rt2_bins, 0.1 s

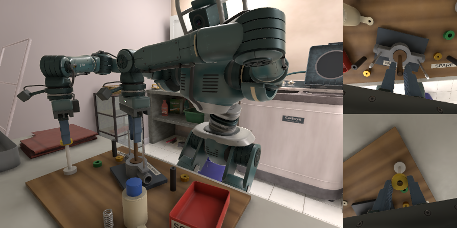R 556 -163 928, 1 0 -100, -21 -98 0, 31. L 423 8 939, 0 0 -100, -22 -98 0, 17. Base. Camera 714 437 1125, -70 -68 -23, -70 72 0

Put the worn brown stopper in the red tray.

0 128 128 117 128 128 128 253 128 128 128 128 128 128 255 128 128 128
